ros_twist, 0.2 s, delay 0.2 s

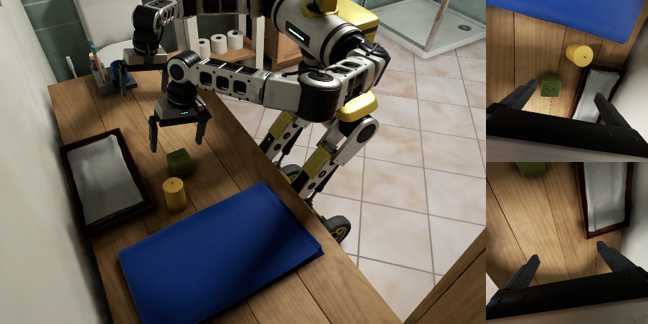R 544 -139 161, 24 0 -97, 97 0 24, 110. L 545 122 163, 24 0 -97, 97 0 24, 110. Base. Camera 711 786 794, -32 -60 -73, -88 48 -1

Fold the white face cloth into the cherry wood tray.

right_twist: {linear: {x: 0.000, y: -0.002, z: 0.002}, angular: {x: -0.02, y: 0.03, z: 0.00}}
right_gripper: {position: 0.110}
left_twist: {linear: {x: 0.000, y: 0.000, z: 0.000}, angular: {x: 0.00, y: 0.00, z: 0.00}}
left_gripper: {position: 0.110}
cmd_vel: {linear: {x: 0.000, y: 0.000}, angular: {z: 0.00}}
